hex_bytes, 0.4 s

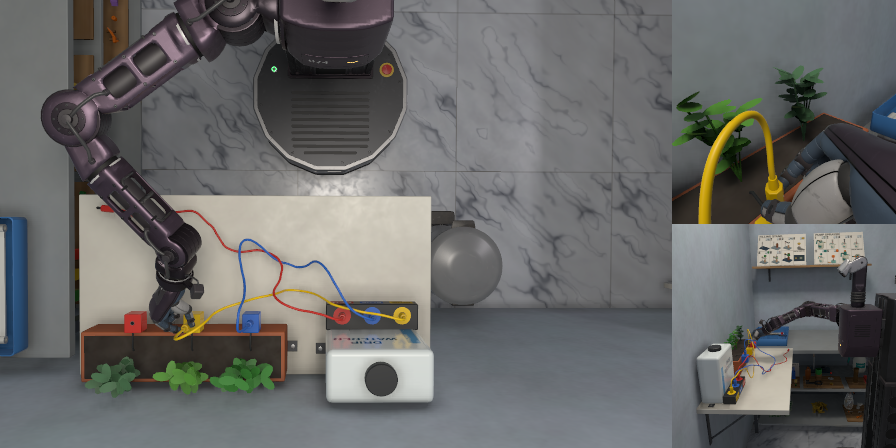R -272 1066 -222, 35 70 -62, -86 -2 -50, 3, tips 14 29 104, 13 50 105, 6 38 53, -8 36 47, -18 35 43. Base. Camera 1207, 2 100 -2, 100 -2 0

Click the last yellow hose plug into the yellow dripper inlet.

7A97FB854800800800FFF800800800800800800800800800800800800800800800800800800
